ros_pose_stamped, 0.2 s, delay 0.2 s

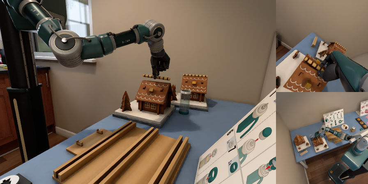R 600 28 197, -1 0 -100, 36 93 0, 2, tips 16 35 125, 16 59 126, 7 44 70, -10 41 63, -21 40 57. Base. Camera 604 -718 308, -12 96 -25, 99 13 2
pose: {position: {x: 0.6002, y: 0.0282, z: 0.1966}, orientation: {x: -0.183, y: -0.983, z: 0.001, w: 0.006}}
gripper: {position: 0.0019}
thumb: {thumb_x: 0.0164, thumb_y: 0.0348, thumb_z: 0.1246}
index: {index_x: 0.0162, index_y: 0.0594, index_z: 0.1256}
middle: {middle_x: 0.0065, middle_y: 0.0440, middle_z: 0.0703}
ring: {ring_x: -0.0096, ring_y: 0.0410, ring_z: 0.0627}
little: {little_x: -0.0214, little_y: 0.0399, little_z: 0.0569}
base: {forward: 0.0000, left: 0.0000, turn_left: 0.000}

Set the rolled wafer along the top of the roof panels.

pose: {position: {x: 0.6002, y: 0.0284, z: 0.1903}, orientation: {x: -0.182, y: -0.983, z: 0.001, w: 0.007}}
gripper: {position: 0.0000}
thumb: {thumb_x: 0.0171, thumb_y: 0.0388, thumb_z: 0.1235}
index: {index_x: 0.0161, index_y: 0.0565, index_z: 0.1247}
middle: {middle_x: 0.0065, middle_y: 0.0439, middle_z: 0.0706}
ring: {ring_x: -0.0097, ring_y: 0.0411, ring_z: 0.0624}
little: {little_x: -0.0209, little_y: 0.0394, little_z: 0.0574}
base: {forward: -0.0001, left: 0.0000, turn_left: 0.000}
